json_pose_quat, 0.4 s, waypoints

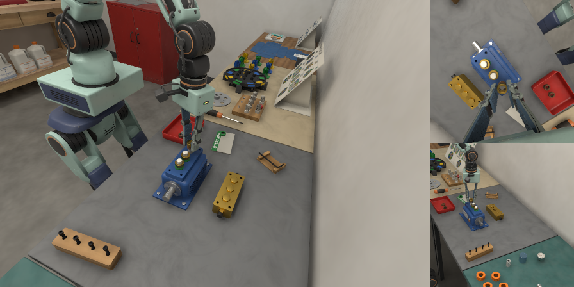R 444 -82 138, 0 0 -100, -92 38 0, 23. Base. Camera 651 -516 541, -22 73 -64, 92 37 10
{"arm": {"position": [0.444, -0.082, 0.138], "rotation": [0.001, 0.556, -0.831, 0.000], "gripper": 0.023}, "base": [0.000, 0.000, 0.000]}

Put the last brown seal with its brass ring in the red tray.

{"arm": {"position": [0.434, -0.062, 0.168], "rotation": [0.000, 0.562, -0.827, 0.000], "gripper": 0.018}}
